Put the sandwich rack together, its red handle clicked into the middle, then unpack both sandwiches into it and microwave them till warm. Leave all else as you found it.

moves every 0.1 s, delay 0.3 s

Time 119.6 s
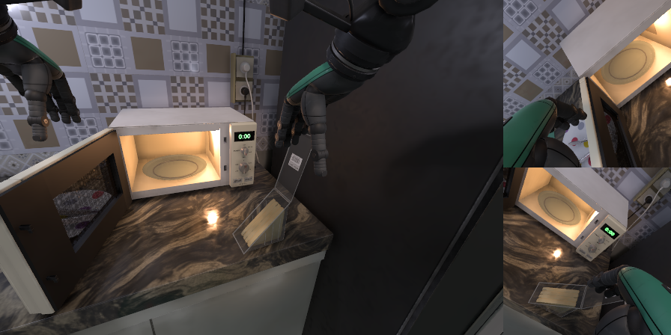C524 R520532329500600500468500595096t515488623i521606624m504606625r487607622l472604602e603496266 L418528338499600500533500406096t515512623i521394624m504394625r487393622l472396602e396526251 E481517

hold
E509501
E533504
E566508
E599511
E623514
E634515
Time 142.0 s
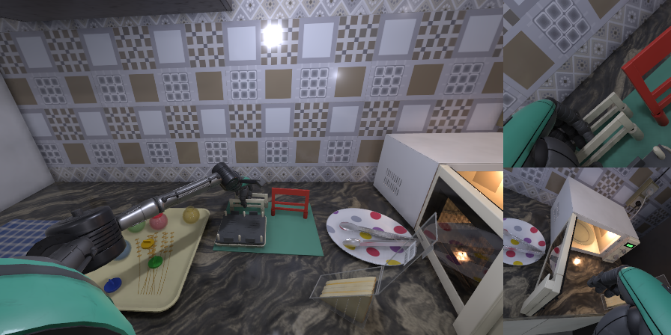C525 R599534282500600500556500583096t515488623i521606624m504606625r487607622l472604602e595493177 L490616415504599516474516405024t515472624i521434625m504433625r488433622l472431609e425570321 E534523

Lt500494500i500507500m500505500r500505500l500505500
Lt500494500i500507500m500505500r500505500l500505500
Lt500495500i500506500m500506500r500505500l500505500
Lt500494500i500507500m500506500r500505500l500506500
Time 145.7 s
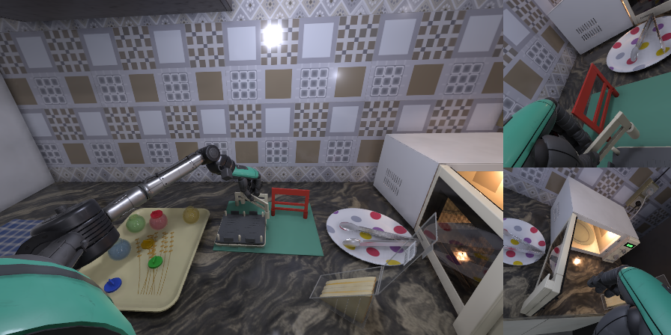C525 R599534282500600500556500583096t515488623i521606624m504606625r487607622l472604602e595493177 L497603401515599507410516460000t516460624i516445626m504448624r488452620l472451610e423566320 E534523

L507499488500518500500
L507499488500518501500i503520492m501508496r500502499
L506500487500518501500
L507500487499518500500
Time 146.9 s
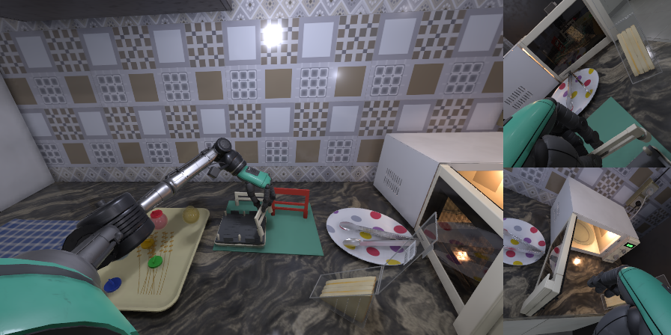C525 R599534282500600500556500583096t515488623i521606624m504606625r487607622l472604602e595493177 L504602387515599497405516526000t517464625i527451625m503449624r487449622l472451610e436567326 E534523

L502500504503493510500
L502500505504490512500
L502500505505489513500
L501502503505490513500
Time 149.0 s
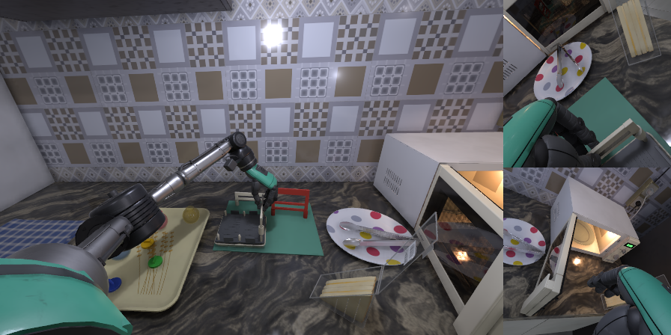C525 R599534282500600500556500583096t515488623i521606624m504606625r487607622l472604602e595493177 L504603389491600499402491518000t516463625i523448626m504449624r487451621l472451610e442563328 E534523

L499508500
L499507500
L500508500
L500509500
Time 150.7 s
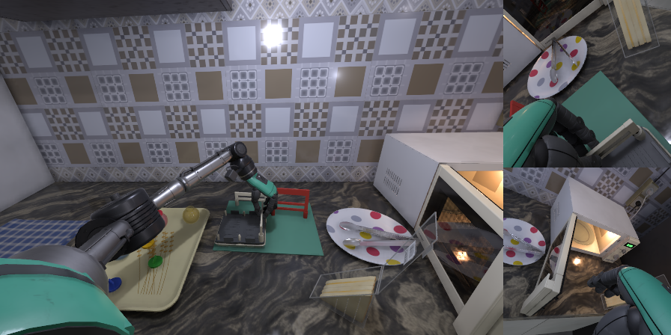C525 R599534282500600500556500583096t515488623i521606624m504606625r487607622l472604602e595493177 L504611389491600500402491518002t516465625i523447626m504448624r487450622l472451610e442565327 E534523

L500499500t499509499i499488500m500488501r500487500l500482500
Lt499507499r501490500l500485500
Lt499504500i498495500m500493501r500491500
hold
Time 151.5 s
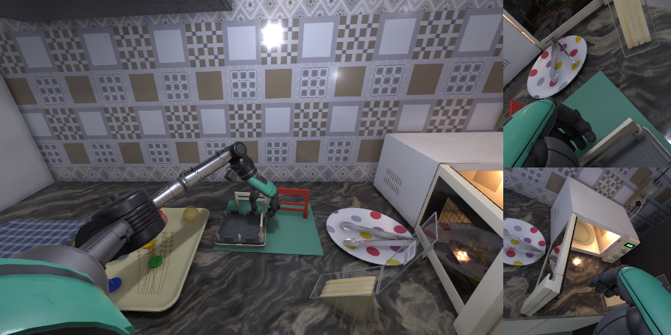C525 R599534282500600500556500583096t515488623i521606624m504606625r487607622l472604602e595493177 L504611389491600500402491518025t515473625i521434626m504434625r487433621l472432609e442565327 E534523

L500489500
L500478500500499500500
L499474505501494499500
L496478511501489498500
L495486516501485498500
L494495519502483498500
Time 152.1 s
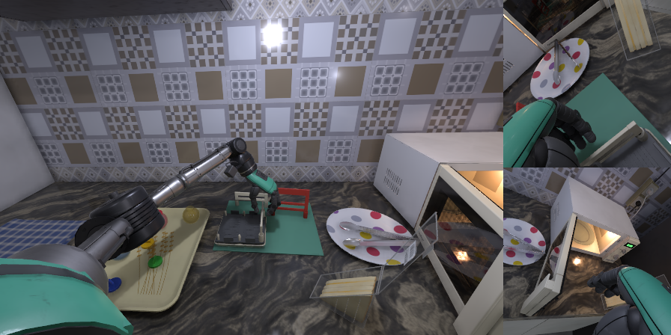C525 R599534282500600500556500583096t515488623i521606624m504606625r487607622l472604602e595493177 L504606389491600500402491517024t515473625i521434626m504434625r487433621l472432609e441564328 E534523

L495500519502482497500
L494500519502482497500
L494500519502482497500
L494500519502482497500
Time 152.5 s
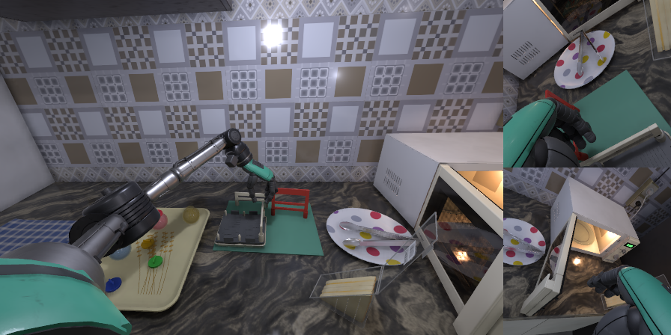C525 R599534282500600500556500583096t515488623i521606624m504606625r487607622l472604602e595493177 L503600396494600500400494496024t515473625i521434626m504434625r487433621l472432609e439562328 E534523

L495500518502482497500
L495500518503482498500
L495500518503482498500
L494499519502482497500
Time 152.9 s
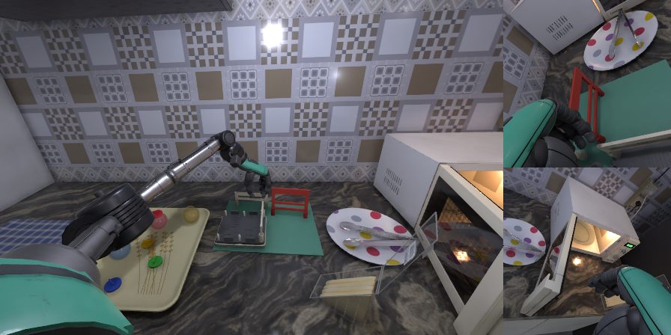C525 R599534282500600500556500583096t515488623i521606624m504606625r487607622l472604602e595493177 L500600404498600502405499470024t515473625i521434626m504434625r487433621l472432609e437563327 E534523

L494499519502482497500
L495500518503482498500e498497500
L495500518503482498500e499497501
L495499519502482497500e502498501
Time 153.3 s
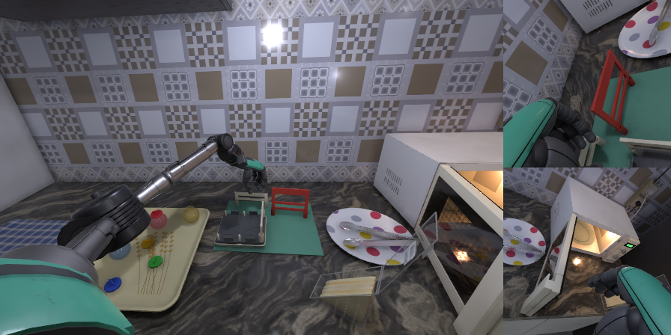C525 R599534282500600500556500583096t515488623i521606624m504606625r487607622l472604602e595493177 L498600412501600505416504445024t515473625i521434626m504434625r487433621l472432609e435563326 E534523

L495502517502482497500
L496502516502482497500
L497507512502482498500
L498511507503483498500
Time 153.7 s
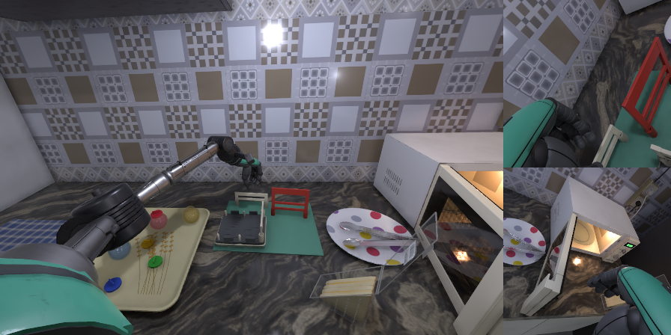C525 R599534282500600500556500583096t515488623i521606624m504606625r487607622l472604602e595493177 L496600420503600508434508425024t515473625i521434626m504434625r487433621l472432609e436562327 E534523

L499514503503484498500
L499515500502485498500
L500509500501491498500
L500503500
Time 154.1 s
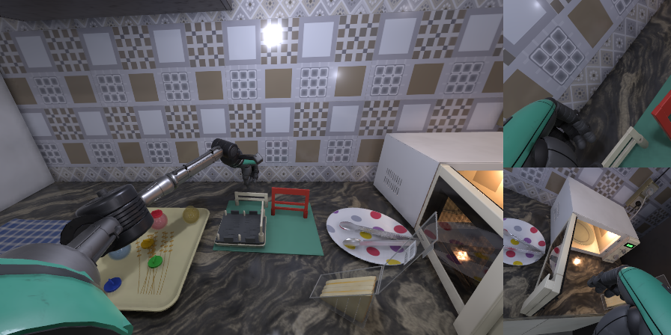C525 R599534282500600500556500583096t515488623i521606624m504606625r487607622l472604602e595493177 L494603426505599513457513411024t515473625i521434626m504434625r487433621l472432609e436563327 E534523

hold
hold
L500509498499501501500
L499518497
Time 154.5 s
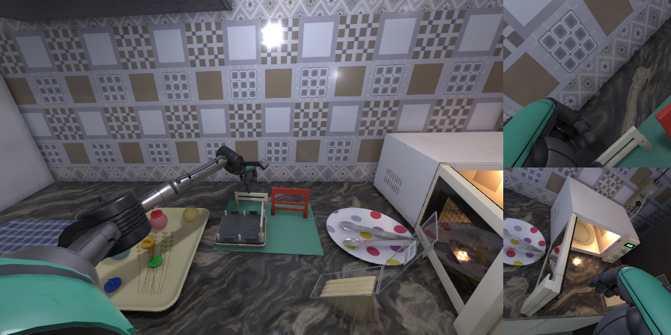C525 R599534282500600500556500583096t515488623i521606624m504606625r487607622l472604602e595493177 L494607426505599515470516406024t515473625i521434626m504434625r487433621l472432609e436565326 E534523

L499520498
L499517500
L500510500
hold
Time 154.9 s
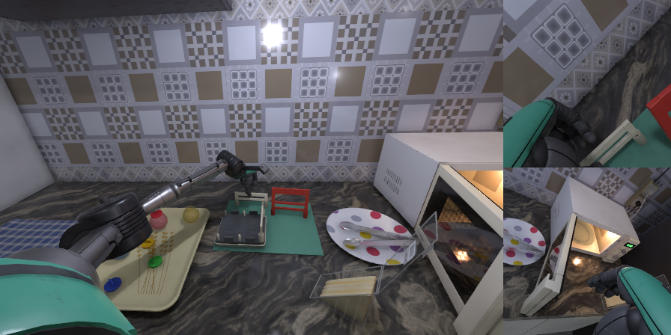C525 R599534282500600500556500583096t515488623i521606624m504606625r487607622l472604602e595493177 L494612425504599514469515406024t515473625i521434626m504434625r487433621l472432609e436566326 E534523

hold
Lt500497500i500504500m500502500r500503500l500503500
Lt500494500i500506500m500505500r500505500l500505500
Li500506500l500506500
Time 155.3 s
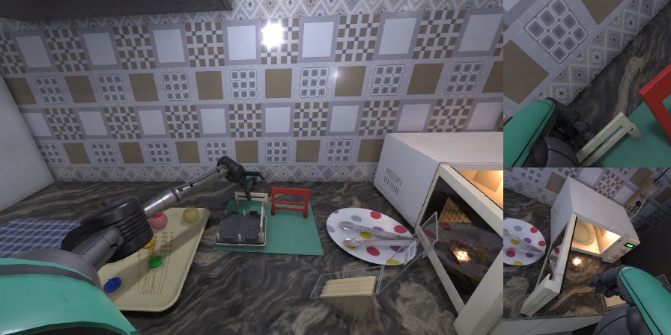C525 R599534282500600500556500583096t515488623i521606624m504606625r487607622l472604602e595493177 L494616425504599514469515406024t515473625i521434626m504434625r487433621l472432609e437568325 E534523

Lt500495500i500506500m500505500r500505500l500506500
Lt500495500i500506500m500505500r500505500l500506500
Lt500495500i500507500m500505500r500505500l500506500
Lt500495500i500507500m500505500r500505500l500506500
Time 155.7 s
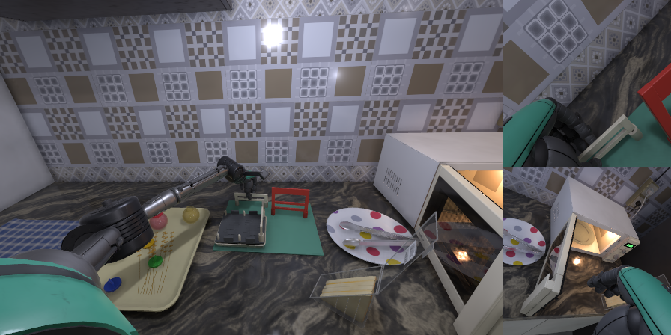C525 R599534282500600500556500583096t515488623i521606624m504606625r487607622l472604602e595493177 L494616425504599514469515406012t515467625i521441626m504439625r487438621l472438609e437568325 E534523

Lt500500499i499502499m500505500r500505500l500505500
Lt500500499m500505500r500505500
Lt500496499i499505499m500500499r500506500l501503500
Lt501486496i500510497m500501498r500507500l501504500
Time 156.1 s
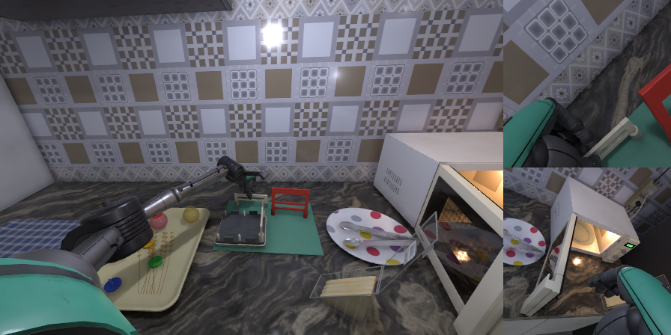C525 R599534282500600500556500583096t515488623i521606624m504606625r487607622l472604602e595493177 L494615425504599514469515406004t515464625i522445627m504444625r487444622l472445610e437568325 E534523

Lt502476491i499515494m500503497
Lt503470486i498518492m501506497r502506497
Lt504469486i498515493r502506497
Lm500503499
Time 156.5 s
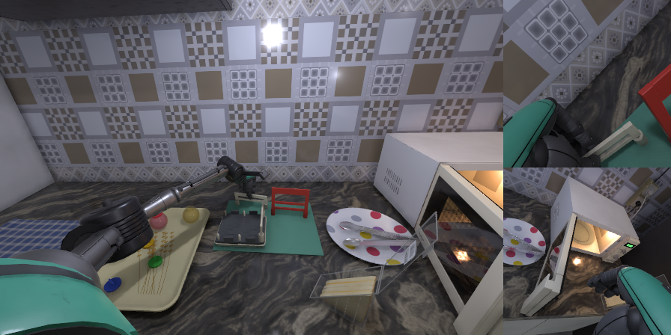C525 R599534282500600500556500583096t515488623i521606624m504606625r487607622l472604602e595493177 L494615425504599514469515406001t515464625i521449626m504447624r486450623l473449610e437568325 E534523

Li495513494r501504498
Lt501468486m500501500r501505498
hold
hold
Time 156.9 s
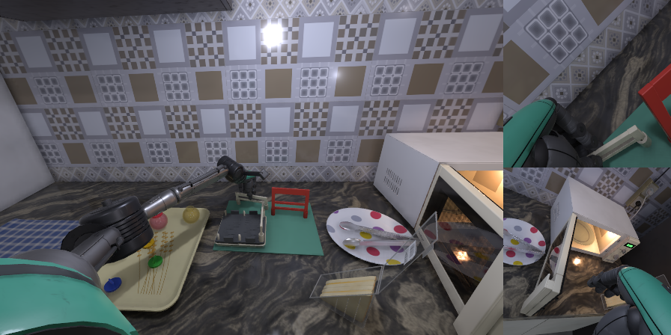C525 R599534282500600500556500583096t515488623i521606624m504606625r487607622l472604602e595493177 L494615425504599514469515406000t517465625i527452625m504450623r487450622l473451610e437568325 E534523

L500498500
L500490500
L499480499500501500500i495513494m500502499r501506497
L496475495500507500500
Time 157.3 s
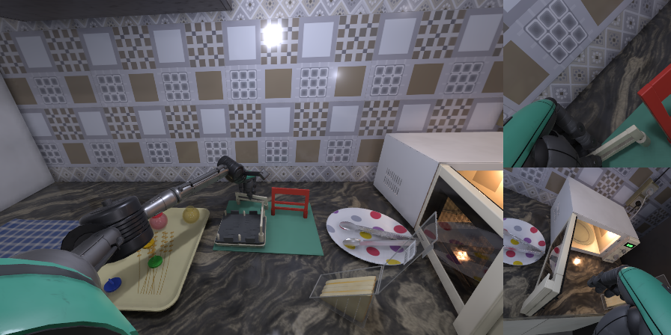C525 R599534282500600500556500583096t515488623i521606624m504606625r487607622l472604602e595493177 L494615425504599514469515406000t516465625i524451625m505449623r487450623l473451610e437568325 E534523

L492476491500513500500
L489483488500516500500t502468486i493512494r502508496
L488489486500518499500
L488493486500519499500
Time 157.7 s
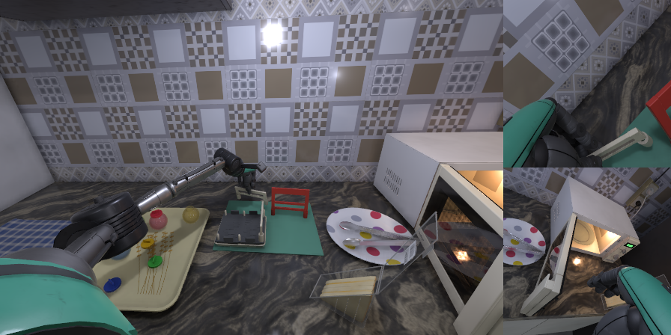C525 R599534282500600500556500583096t515488623i521606624m504606625r487607622l472604602e595493177 L493607424505599514463515409000t516465625i526452625m505449623r487449623l473451610e434566325 E534523

L488494486500519500500t503468486i497513494r501505497
L488495486499519500500
L488496485499519499500e489495496
L488498485500519499500
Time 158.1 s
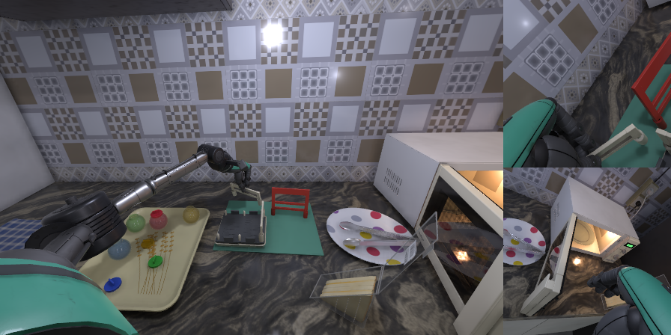C525 R599534282500600500556500583096t515488623i521606624m504606625r487607622l472604602e595493177 L488603418509599513440515422000t516465625i522451625m504449623r488451622l473451610e426564323 E534523

L487499485500519500500
L487500485499519500500i500513494r500503499
L487500485499519500500
L488500485499519500500
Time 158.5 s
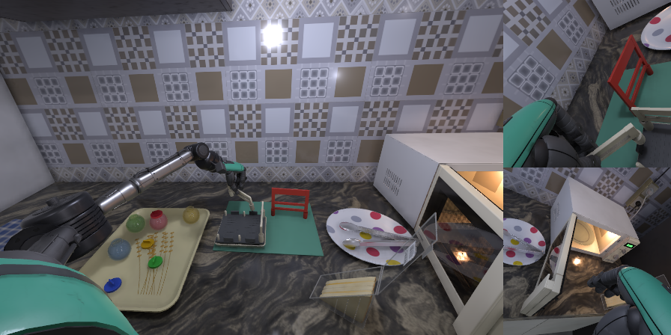C525 R599534282500600500556500583096t515488623i521606624m504606625r487607622l472604602e595493177 L484602412512599510420515441000t515464625i520450625m504450623r488452621l473451610e420562320 E534523

L488500485499519500500i495518492m500504498r501506497
L488500485500519499500
L488500484500519500500
L488500484499519500500
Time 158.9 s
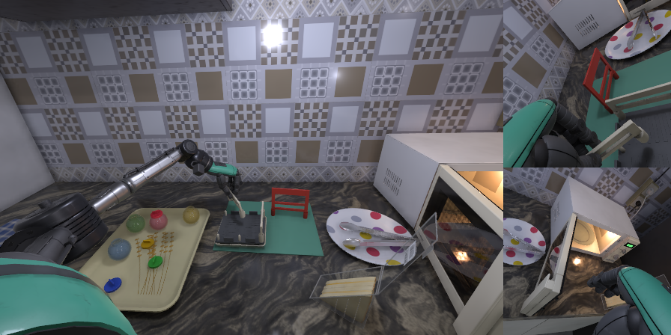C525 R599534282500600500556500583096t515488623i521606624m504606625r487607622l472604602e595493177 L478602405514599505407515466000t517463625i525448626m504448624r487450622l473451610e419562319 E534523

L488500485499519500500t502473488i501522491r501501499
L488500485499519500500
L488500485500518501500
L489500486500517500500t501474487i501522490r500501500
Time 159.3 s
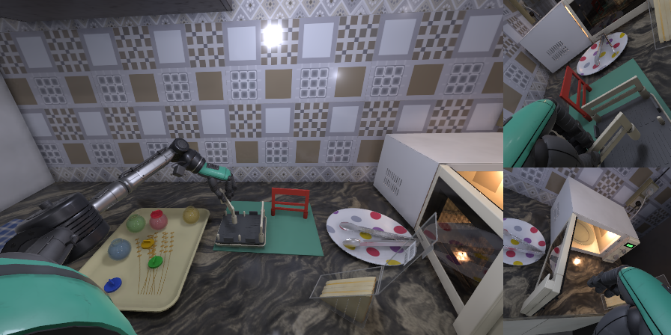C525 R599534282500600500556500583096t515488623i521606624m504606625r487607622l472604602e595493177 L473602398516599501401516493000t517460624i518445627m504449624r488454620l473451610e419563320 E534523

L491500488499515500500
L495499493499509500500
hold
L500500499
